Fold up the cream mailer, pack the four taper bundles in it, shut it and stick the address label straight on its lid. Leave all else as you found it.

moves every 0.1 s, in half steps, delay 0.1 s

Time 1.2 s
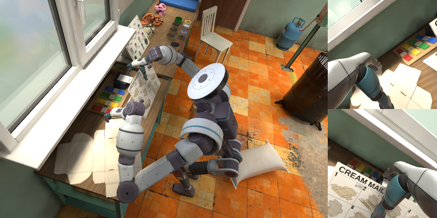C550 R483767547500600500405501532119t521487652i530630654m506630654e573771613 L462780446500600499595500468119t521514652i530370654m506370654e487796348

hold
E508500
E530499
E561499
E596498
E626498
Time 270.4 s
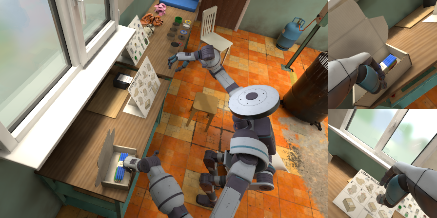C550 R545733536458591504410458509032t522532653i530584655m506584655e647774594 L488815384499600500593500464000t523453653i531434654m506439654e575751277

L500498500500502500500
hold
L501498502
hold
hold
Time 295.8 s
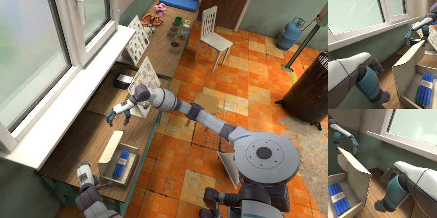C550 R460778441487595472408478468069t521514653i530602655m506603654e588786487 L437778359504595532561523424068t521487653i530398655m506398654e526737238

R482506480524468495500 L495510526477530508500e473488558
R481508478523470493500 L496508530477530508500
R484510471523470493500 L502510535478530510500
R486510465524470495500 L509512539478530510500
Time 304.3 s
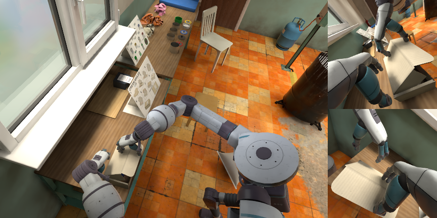C550 R485787399521598495405521524087t521505653i530612654m506612655e572762479 L446791378500600501483501401089t522497653i530388655m506387654e513741270

Rt500502501i499494501 L467564580
L476568577500500500500e490530588
Rt500503500 L492572569
Rt500504500i500497500 L507574560
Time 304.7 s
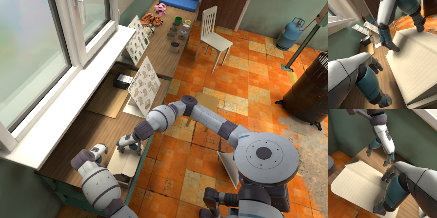C550 R485788399521598495405521524085t521505654i530608655m506611655e572762479 L441804393501600500483500402089t522497653i530388655m506387654e510747289

L518566543
Rt500503500i500496500m500497500 L527554528
L533536507e500510477
Rt500501500i500498500m500498500 L536526496
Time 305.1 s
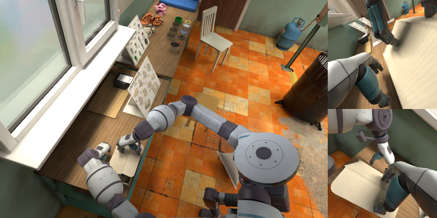C550 R485788399521598495405522525082t521507654i530607655m506610655e572762479 L446816399500600500483500401089t522497653i530388655m506387654e511753291

L523512492
Rt500499500i500499500
L500500500
hold
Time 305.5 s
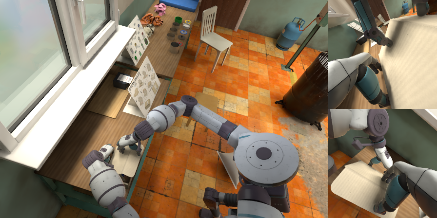C550 R485788399521598495406522525082t521507654i530607655m506610655e572762479 L449817398500600500483500401089t522497653i530388655m506387654e511753287

R500502500t500501500i500498500 L500500500
R498506501501500504500t500504500i500496500m500498500
R496508501502500508500
R498510501504500513500t500505500m500498500
R500510500505500519500t500505500i500498500m500498500
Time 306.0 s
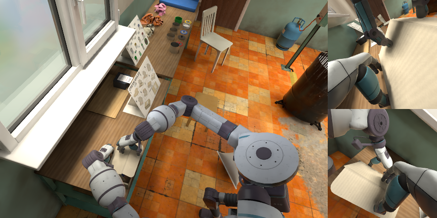C550 R484788400517598496405518525078t521508654i530604655m506608655e573763480 L449817398500600500483500401089t522497653i530388655m506387654e511753287

R502510499507500523500t500505500i500498500m500497500
R502512499507500525500t501505500i500498500
R500512500508500527500t500505500i500497500m500497500
R500514500508500527500i500496500m500497500e522510519
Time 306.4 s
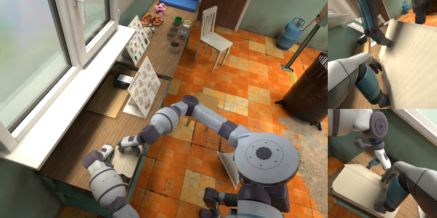C550 R484790399501600500403501525071t521512654i530601655m506605655e576766483 L449817398500600500483500401089t522497653i530388655m506387654e511753287

R498512501508500527500t500504500i500496500m500497500
R496512501507500523500t501505500i500496500m500497500
R494510502504500515500t501505500i500497500m500497500
Rt501505500i500497500m500496500
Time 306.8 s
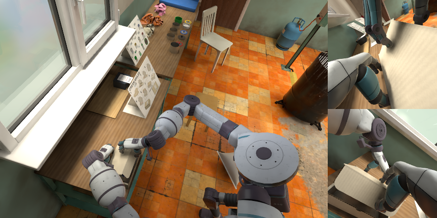C550 R483792400485599504404484525064t521515653i530597655m506602655e579768485 L449817398500600500483500401089t522497653i530388655m506387654e511753287

Rt501505499i500497499m500496499
Rt501506499i500497499
R500500500500500500500t501506500i500497500m500497500
Ri500497500
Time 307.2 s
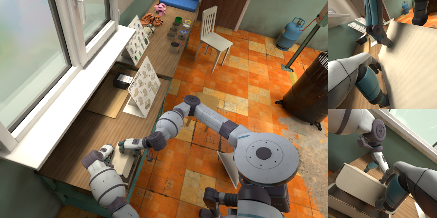C550 R482793400484599505405483525057t521518653i529593654m506597654e579768486 L449817398500600500483500401089t522497653i530388655m506387654e511753287

Rm500498500
Rt500506500i500495500m500497500
Li499499500
R496504501501500504500
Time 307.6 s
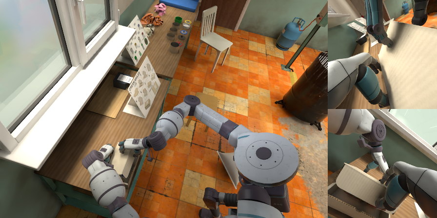C550 R483792400484599505405483525054t521519653i529593655m506594654e579768486 L449817398500600500483500401089t522497653i530388655m506387654e511753287

R494508502503500510500 L501500502
R498516501504500515500t501506499
R508526498507500523500 Li501500500
R512528497506500521500t501503500i501500500
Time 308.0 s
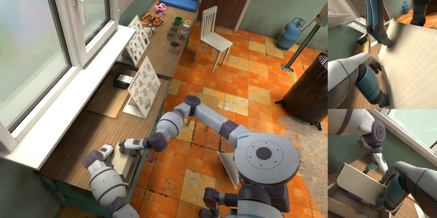C550 R482793400476597507406475524050t521521653i529590654m506593654e582771487 L449817399500600500483500401090t522497653i529387655m506387654e511753288

Rt500501500i500501500m500501500
R500510500501500504500t501500500 Lt500499501
Rt501500500i500501500
Rt501500500
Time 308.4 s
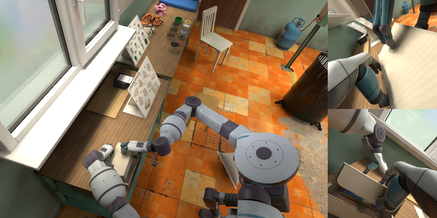C550 R483796399468594508409467524052t521520653i530591654m506594654e583773487 L449817399500600500483500401090t521497653i530387655m506387654e511753288

Rt501500500
R500510500501500502500 Lt500501500
R508522498502500508500 Lt500497500i500503500m500501500
R512530497503500512500 Lt500493500i500505500m500503500
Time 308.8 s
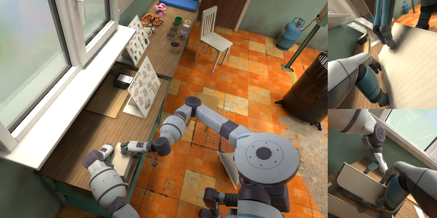C550 R483797399467594508409466524054t521519653i530592654m506594654e584774488 L449817399500600500483500401089t521497654i530387655m506387654e511753288

R512532497503500512500t501501500e514518506 Lt500492500i500506500
R508526498m500501500 Li500503500m500501500
Ri500499500 Lt500499500i500500501
Lt500503500i500498500m500499500
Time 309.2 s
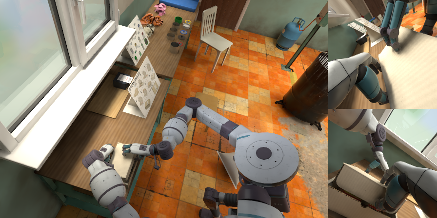C550 R486801399461591510411460523058t521516653i530593654m506595654e586777489 L449817399500600500483500401078t521489654i530392655m506390654e511753288

Rt501507500m500499500 Lt500504500i500498500m500498500
Rt501508500i500498500 Lt500504500
R498504501498500492500t500504500i500499500 Lt500494500i500506500m500506500
R499502498494500479500t500499500i500499500m500499500 Lt501485500i500512500m500510500
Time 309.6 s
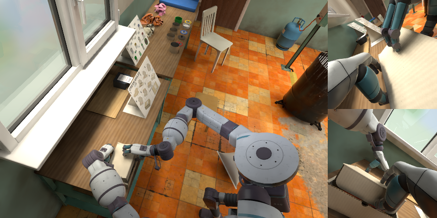C550 R486801399461592510411460523057t521517653i530593654m506595655e586777489 L449817399500600500483500401083t521493654i530390655m506388654e511753288

R501498496491500469500t500498500i500501500m500501500 Lt501477498i500517499m500511499
R502494493490500465500t500499500 Lt501478497i500515499m500510499
R505492495490500465500t500499500i500501500m500501500e476472488 Lt501481496i500515498m500512499
R505494496491500467500i500501500 Lt501485497i500514498m500513499
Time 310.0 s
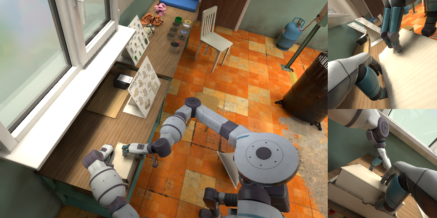C550 R487800398480598505405479525062t521515653i530595654m506599655e582773486 L449817399500600500483500401042t522468652i529409654m506402654e511753288

R503496497491500469500t500495500i500505500m500503500 L492488502t499512502i500496501m500503501
R503498497493500477500t500493500i500512500m500508500 L489482505m500498501
Rt500491500i500515500m500512499
Rt500490500i500513500m501515499
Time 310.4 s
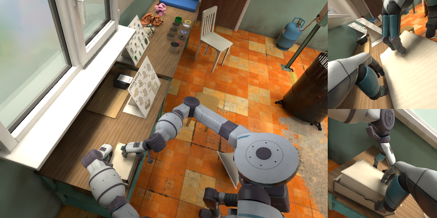C550 R489799397498600501403498525075t521509653i530604655m506605654e579770484 L448815399500600500483500401046t522474653i529408655m506408654e511752289

Rt500490500i500510500m500513500
Rt500492500i500507500m500507500
R500500500t500497500m500501501
R500500500499500498500m500499500 L496494501
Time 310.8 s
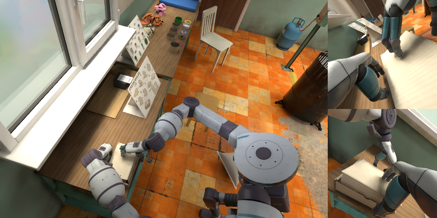C550 R489800397498600500403498525101t521497654i530617655m506619654e579771484 L448815399500600500483500401050t521477653i529407655m506407654e511752289

R502498499497500490500 L490486503
R504496501497500488500 L487466497
R506500498497498490500 L488438487
R508506498498498492500 L494416471500498500500e503456472
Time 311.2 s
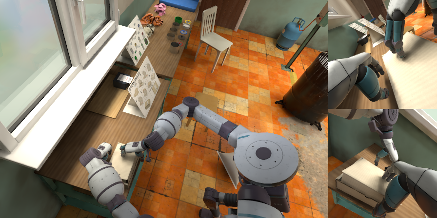C550 R489800397504600499403504525100t521498654i530618655m506618654e578770484 L446811399500600500483500401050t521477653i529407655m506407654e510750290

R510510497498500492500 L501414458502496501500e501454454
R511514495 L507434438506490500500e506468419
R509518495m500496501 L514460411512484499500e518488374
R509518495m500495501 L520474388516478498500e531498346
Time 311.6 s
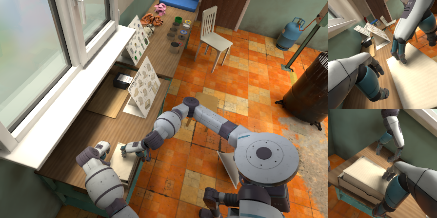C550 R491801397507600498403507525102t521498654i530618655m506621654e578771484 L447795389499600503488503401050t521477653i529407655m506407654e513743273

R509518495 L524478379518476499500e544506338
R512518497m500494501 L526480380518476499500e552510346
R508516498 L528482384516476499500e559510356
R504516499m500495500 L526484385516474498500e568510364
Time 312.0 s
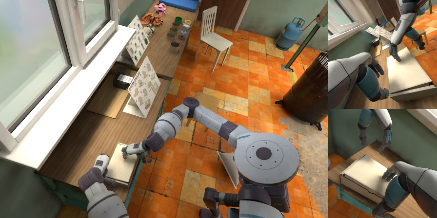C550 R493803396507600498403507525100t521498654i530618655m506619655e579772484 L452791366497599515504515401050t521477653i529407655m506407654e523744242

R502514499 L525484383518476497500e576510371
R504512499500500500500 L522486402516480498500
R504512499 L514494446
R502512501500500500500
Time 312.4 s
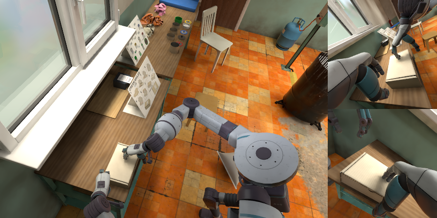C550 R493805396506600498403506525099t521498654i530618655m505616654e579773484 L458788345494597525520526406050t521477653i529407655m506407654e536745222

L497502505
Rm500499501
Rm500501501
hold
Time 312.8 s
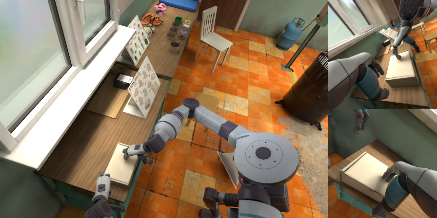C550 R493806396506600498403506525098t521498654i530618655m506615655e580774484 L458788346495597525520526405050t521477653i529407655m506407654e536745222

Rm500502500
Rm500502500
R500492500t501502500i500497500m500497500 Lt500496500i500503500m500503500
R500464500t501505500i500494500m500494500 Lt500494500i500505500m500505500
R506434507t500508500i500491500m500490500e495464505 Li500505500
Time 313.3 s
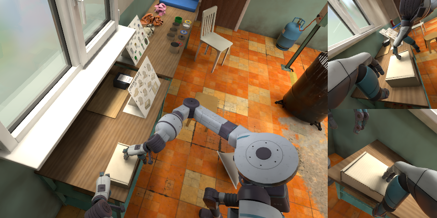C550 R494805396506600498403507525096t521499654i530616655m506614655e579773484 L458788345495597525520526405046t522475653i529409655m506409654e536745222

R525418522t500510500i500490500m500489500e510454520 Lt500496500i500505500m500505500
R544414537t500510500i500489500m500489500e525454530 Lt500497500i500505500m500505500
R553412547t500510500i500489500m500489500e535458536 Lt500497500
R555416549500496500500t500509500i500489500m500489500e545460541 Lm500501500
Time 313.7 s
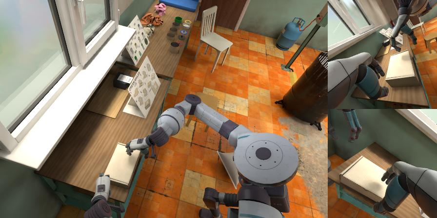C550 R499789401506600498403506525071t522511654i530603655m506601655e583764490 L458788345495597525520526405035t522470653i529415655m506415654e536745222

R557424548501490502500t500509500i500489500m500489500e554464545 Lt500492499i500506499m500502500
R557436548499480504500t500509500i500489500m500490500e568474549 Lt500499500i501500500m500500501
R555448549498470509500t500509500i500490500m500495500e584486553
R553460549499464511500t500510500i500495500m500495500e597494556 Li500497500
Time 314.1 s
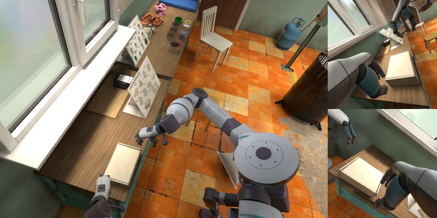C550 R510774411503600499401503515046t521522654i530589655m506587655e597758500 L458788345495597525520526405028t522466653i530418654m506416655e536745222

R553464549499462511500t500501500m500498500 Lm500500499
R553462549497460511500t500507499i500493499m500495499
R553462549497460511500t500502500i500498500m500499500
R554462551497462511500t500502500
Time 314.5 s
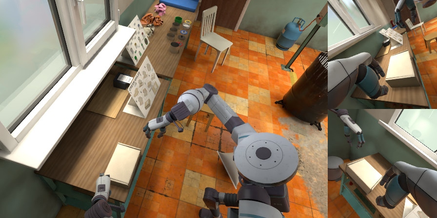C550 R520766421495600498401494488033t522529653i530582654m506583654e618758510 L458788345495597525520526405031t522468653i530416654m506416654e536745222

R553462549497462511500t500502500
R553462549497460511500
R553464549497460511500
R543470542498468509500
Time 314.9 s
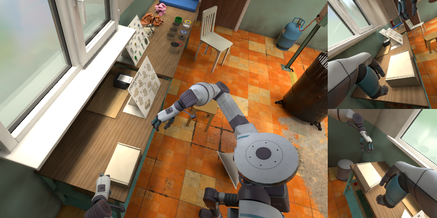C550 R531758431487599494408486462031t522532653i530583655m506583655e639756516 L458788345495597525520526405031t522468653i530416654m506416654e536745222

R524484525497482505500e552486506
Re519494503
hold
hold
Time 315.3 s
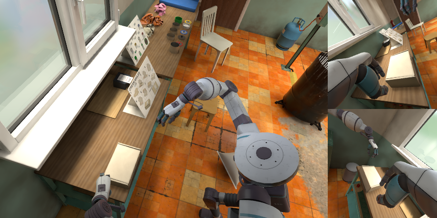C550 R535755435484598491414482452031t522532653i530583655m506583655e646755517 L458788345495597525520526405031t522468653i530416654m506416654e536745222

hold
hold
R502500499 L502498499
hold
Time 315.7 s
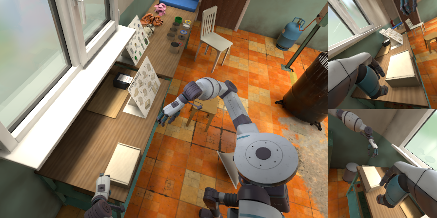C550 R535755435485598491414482453031t522532653i530583655m506583655e646755517 L458787346495597525520526405031t522468653i530416654m506416654e536745222

hold
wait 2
L497500503501498502500
L492502508502494501500
L485502515505492503500
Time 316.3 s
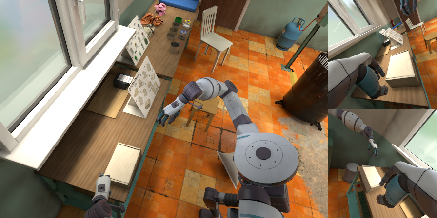C550 R535755435485598491414482453031t522532653i530583655m506583655e646755517 L457787346494597525520526406031t522468653i530416654m506416654e536745222

L480504518505488503500
L474504524507486504500
L471504531510484506500e493496510
L467502536513482509500
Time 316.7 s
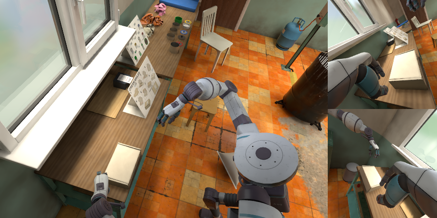C550 R535755435485598491414482453031t522532653i530583655m506583655e646755517 L453788350490595529528531409031t522468653i530416654m506416654e534746224

L463498539517480510500
L464496543519478509500
L466492547524480510500
L469486552529482513500e490498515
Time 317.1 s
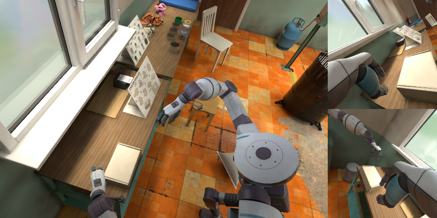C550 R535755435485598491414482453031t522532653i530583655m506583655e646755517 L445787359480591537538542418031t522468653i530416654m506416654e532746227

L474482555533484514500
L479472558535488513500
L485466556537492514500
L485460550538496516500e488498524
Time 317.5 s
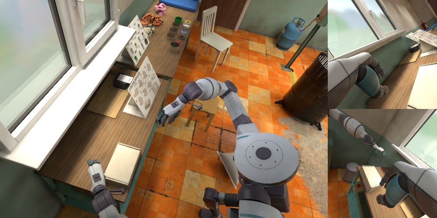C550 R535755435485598491414482453031t522532653i530583655m506583655e646755517 L439782371468578554540562433031t522468653i530416654m506416654e529746232

L485452544539500520500e488494522
L492448538537508521500e486492525
L500450529533514522500e488496522
L514456527526522520500e488498522
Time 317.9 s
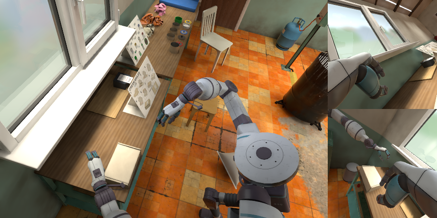C550 R535755435485598491414482453031t522532653i530583655m506583655e646754517 L436771380461557572529582451031t522468653i530416654m506416654e526745236

L528466525522528519500e486498525
L542478523517534516500e486496525
L554490520512538511500e490494522
L561500518506542507500e488492524
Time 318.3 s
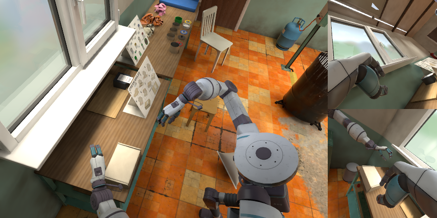C550 R535755435485598491414482453031t522532653i530583655m506583655e646755517 L443765385471542586509591459031t522468653i530416654m506416654e524744240

L565510511502544506500e488492524
L568524504497544503500e488492524
L564528499492544500500e491490521
L560532493487542499500e491492521
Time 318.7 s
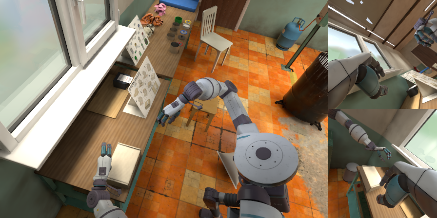C550 R535755435485598491414482453031t522532653i530583655m506583655e646754517 L458767388495542591494591458031t522468653i530416654m506416654e522743244

L555538489485538498500e494494516
L548538484482534497500e491492519
L539534483482528497500e494492514
L533530484484524496500e494494514
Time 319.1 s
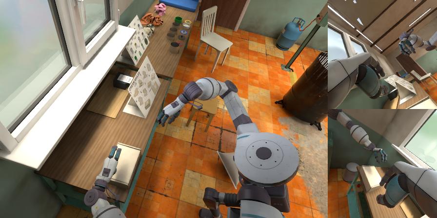C550 R535755435485598491414482453031t522532653i530583655m506583655e646755517 L469775385518551584484586452031t522468653i530416654m506416654e521742247

L525522487487518497500e496496509
L518518489489514499500
L510510493494510500500
L505506496
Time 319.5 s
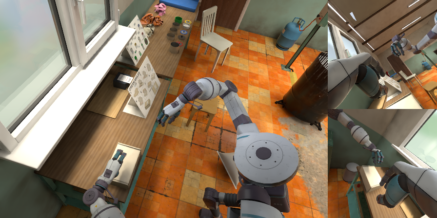C550 R535755435485598491414482453031t522532653i530583655m506583655e646754517 L475780382528557577480582447031t522468653i530416654m506416654e520741249

hold
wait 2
B501499500
B504495500
B507491500
